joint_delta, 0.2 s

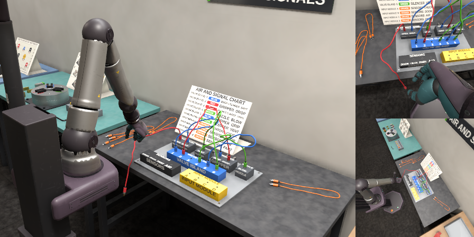R joints -17 23 1 127 29 5 31, 434 175 1007, -11 55 -83, 81 -43 -40, 13, tips 15 27 124, 15 67 126, 6 43 74, -10 40 66, -21 39 59. Torso joints 782. Base. Camera -502 -912 1726, 69 60 -40, 66 -75 2

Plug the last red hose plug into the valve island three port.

R258543316518549442605499t500500500i500500500m500500500r500500500l499500500
